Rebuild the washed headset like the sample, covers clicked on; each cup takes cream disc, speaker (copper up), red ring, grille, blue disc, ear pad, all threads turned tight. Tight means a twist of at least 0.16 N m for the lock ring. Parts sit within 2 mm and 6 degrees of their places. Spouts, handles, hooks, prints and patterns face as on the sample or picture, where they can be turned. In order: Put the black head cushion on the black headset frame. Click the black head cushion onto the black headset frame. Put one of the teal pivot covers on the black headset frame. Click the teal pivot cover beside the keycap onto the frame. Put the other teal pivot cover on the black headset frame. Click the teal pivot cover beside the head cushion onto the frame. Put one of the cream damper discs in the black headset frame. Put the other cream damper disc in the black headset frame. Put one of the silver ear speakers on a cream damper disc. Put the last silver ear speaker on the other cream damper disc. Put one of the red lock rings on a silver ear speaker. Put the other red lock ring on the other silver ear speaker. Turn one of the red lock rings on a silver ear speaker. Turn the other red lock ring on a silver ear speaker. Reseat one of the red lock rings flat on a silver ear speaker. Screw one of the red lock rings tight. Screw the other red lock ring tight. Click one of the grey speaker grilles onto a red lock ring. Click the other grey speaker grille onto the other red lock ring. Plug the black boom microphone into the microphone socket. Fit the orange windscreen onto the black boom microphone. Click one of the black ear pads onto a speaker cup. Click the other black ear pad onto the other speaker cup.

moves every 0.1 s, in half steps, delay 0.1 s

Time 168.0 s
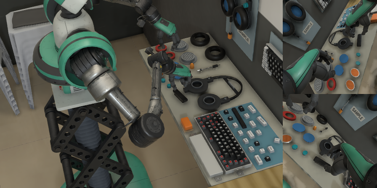C542 R514799589499600499586501551030t515524624i524569625m506569625r490540566l479539560e480758493 L506779640500600500405500531026t515474625i524432625m506433625r490460566l479460559e418739703

R500514500
hold
hold
hold
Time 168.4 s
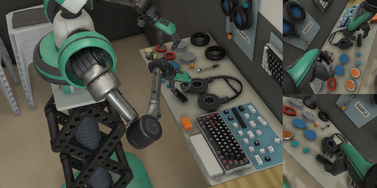C542 R514802590499600499586501551030t515524624i524569625m506569625r490540566l479539560e479759493 L506779640500600500405500531026t515474625i524432625m506433625r490460566l479460559e418739703

hold
R498510499
R500520497500498500500
R500526497
R498524499t500503500i500497500m500497500
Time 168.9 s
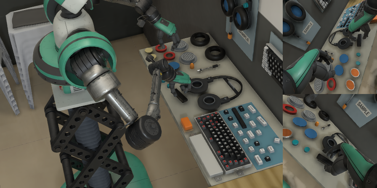C542 R514805589499600499586501552030t515524624i524569625m506569625r490540566l479539560e478759492 L506779640500600500405500531026t515474625i524432625m506433625r490460566l479460559e418739703

R497518500t500506500i500495500m500495500
R500508500i500495500m500495500
Rt500505500i500495500m500495500
Rt500504500i500495500m500495500
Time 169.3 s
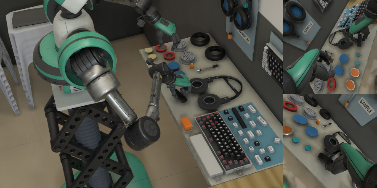C542 R514808589499600499586501552020t515529625i524564626m506564625r490540566l479539560e478760492 L506779640500600500405500531026t515474625i524432625m506433625r490460566l479460559e418739703

R500500500t500501500i500499500m500499500
Rt501507498i499497499m500498499r500500499l500500499
Rt501514495i499495498m499495497r500500497l500500497
Rt502518494i499492497m499493496l501500497
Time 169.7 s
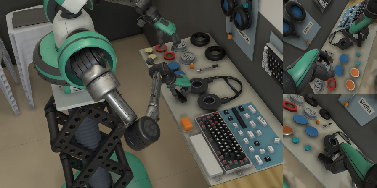C542 R514808589499600499586501552018t515530625i524563626m507563625r490540565l479539559e478760493 L506779640500600500405500531026t515474625i524432625m506433625r490460566l479460559e418739703

Rt501516495r500500497
Rt501516495i499491497m500492497r500500497l501501497
R500496500
R500482500r500500497l500500498
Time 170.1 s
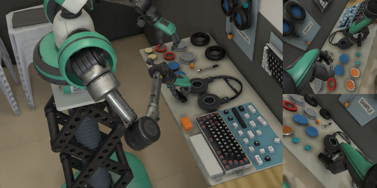C542 R514808589499600499586501552016t515531624i524562625m506562625r490540561l479540555e478760493 L506779640500600500405500531026t515474625i524432625m506433625r490460566l479460559e418739703

R503462500500502500500i498492498r500501497l500500498e513488500
R522448504500504500500e524486508
R546444512500506500500r500501498l500501498e530488523
R579462522500508500500e535496539
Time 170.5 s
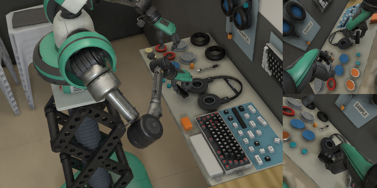C542 R519798590499600499587501549016t515531624i523562625m506562625r490541558l479540553e482757495 L506779640500600500405500531026t515474625i524432625m506433625r490460566l479460559e418739703

R604484529500510500500e537498551
R618498529500510500500r500501499l500501499
R620498531500510500500
R620500531501510498500
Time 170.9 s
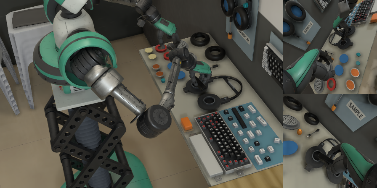C542 R539796595499600499590502544016t515531624i523562625m506562625r490542557l478541552e488757503 L506779640500600500405500531026t515474625i524432625m506433625r490460566l479460559e418739703

R618500529501510498500r499501499
R615500530501508498500
R605506527501508498500
R574522518500508497500
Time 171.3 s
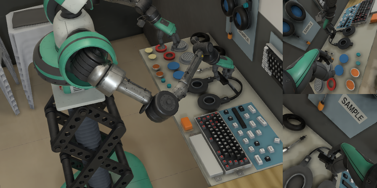C542 R563797601498600500592502538016t515531624i523562625m506562625r490542556l478542551e495755518 L506779640500600500405500531026t515474625i524432625m506433625r490460566l479460559e418739703

R541534509500506497500
R515532504
R504518501501502498500
R500508500
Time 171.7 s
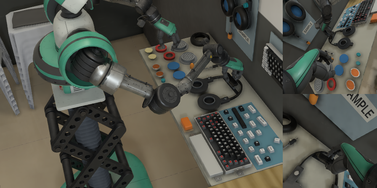C542 R571802603499600499594502535016t515531624i523562625m506562625r490542556l478542551e497754527 L506779640500600500405500531026t515474625i524432625m506433625r490460566l479460559e418739703

hold
hold
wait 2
R500500497
R501504496498502499500
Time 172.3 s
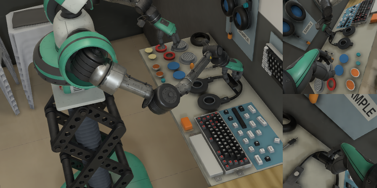C542 R571803603499600500594501535017t515531624i523563625m506563625r490542556l478542551e497754527 L506779640500600500405500531026t515474625i524432625m506433625r490460566l479460559e418739703

R501506496
R500510497
R500510500
R500510500e503496500
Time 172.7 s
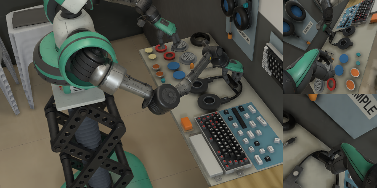C542 R571805603499600499594501534017t515531624i523563626m506563625r490542556l478542551e497755527 L506779640500600500405500531026t515474625i524432625m506433625r490460566l479460559e418739703

R500510500
R498510499
R497510500
R500510500
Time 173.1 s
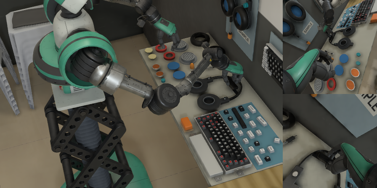C542 R571807603500600499594501534017t515531624i523563625m506563625r490542556l478542551e497754527 L506779640500600500405500531026t515474625i524432625m506433625r490460566l479460559e418739703

R500510500
R500500500
hold
hold
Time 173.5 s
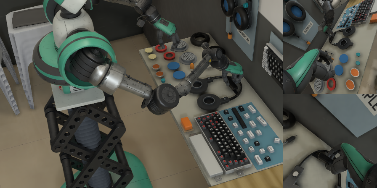C542 R571807603500600499594500534017t515531624i523562625m506563625r490542556l478542551e497754527 L506779640500600500405500531026t515474625i524432625m506433625r490460566l479460559e418739703

hold
R498500499
hold
Rt501511497i499494498m500495498
Rt500503500i500499500m500499500
R500498500t500499500i500501500m500501500
Rt500499500i500502500m500501500
Rt500498500i500502500m500502500
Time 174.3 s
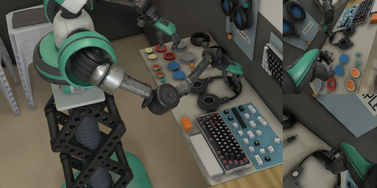C542 R571806603499600499594501534020t515529625i524564626m507564625r490542556l478542551e497754527 L506779640500600500405500531026t515474625i524432625m506433625r490460566l479460559e418739703

Rt500498500i500503500m500503500
Rt500498500
Ri500502500r500499502l500499501
R500494500m500501500r500499504l501497503
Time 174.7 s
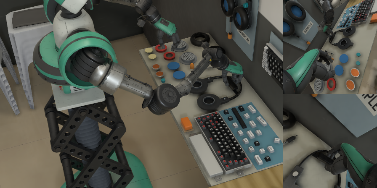C542 R571806603499600499594501534025t514527624i524567626m507567625r490542556l478541552e497754527 L506779640500600500405500531026t515474625i524432625m506433625r490460566l479460559e418739703

R500484500i500501500r501497505l501498506
R497474498r500499506
R482474494l500500503
R472480491t501499500r500501503l500500502
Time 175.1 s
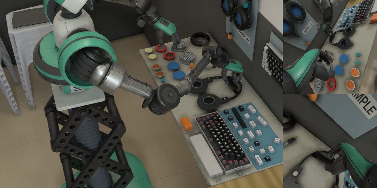C542 R571803602500600499594501534026t514526624i524568626m507567625r490540563l479539557e497754526 L506779640500600500405500531026t515474625i524432625m506433625r490460566l479460559e418739703

R473492492r500500502l500500502
R481500495r500500502
hold
hold
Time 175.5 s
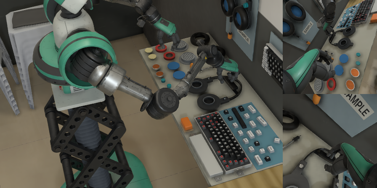C542 R566802601500600499594501534027t515526624i524568626m507568625r490540566l478539559e496755522 L506779640500600500405500531026t515474625i524432625m506433625r490460566l479460559e418739703

hold
R500500500
R498504499
R498508499
R498512499
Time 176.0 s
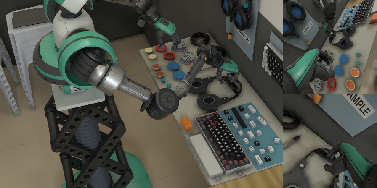C542 R566802601499600499594501534027t515525624i524568625m507567625r490540566l478539559e496755522 L506779640500600500405500531026t515474625i524432625m506433625r490460566l479460559e418739703

R498512499
R497516498
R497522498m500501500
R495526496
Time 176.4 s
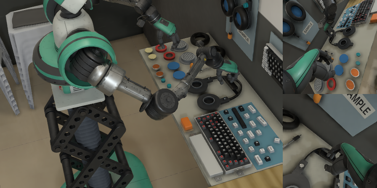C542 R566803601501600500594499534026t515525624i523567625m507567625r490540566l478539559e495756522 L506778640501600500405500531026t515474625i524432625m506433625r490460566l479460559e418739703

R495528496m500502501
R495532496
R495536496i501502501
R494540495m500503502
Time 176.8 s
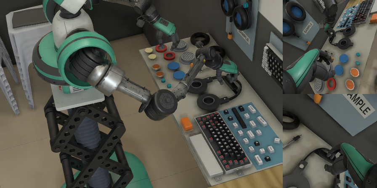C542 R566803601502600501594498534026t515526624i523566625m506566624r490540566l478539559e495756522 L505778640501600500405501531026t515474625i524432625m506433625r490460566l479460559e418739703

R492546494i501503501
R492550494m500504502
R492554494i501504502
R490558493m500505503
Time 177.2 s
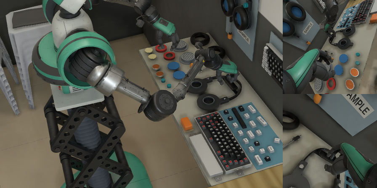C542 R566803601504600502594496534025t515526624i523566624m506566624r490540566l478539559e494757521 L505778640501600500405501531026t515474625i524432625m506433625r490460566l479460559e418739703

R506504502500500500500i501505503
R506504502499500502500m500506504
Ri501505502
Ri500500499m500502501
